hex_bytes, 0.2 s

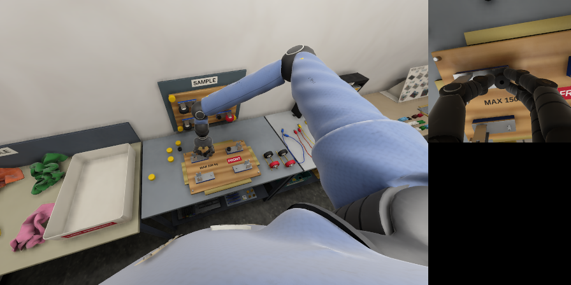R -66 807 526, 0 100 1, 100 0 7, 16, tips 0 -19 176, 15 17 177, -15 22 178. Camera 868, 0 79 61, 100 0 0

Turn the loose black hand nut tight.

8098078057F87F6CE0FDF800800800800800800800800800
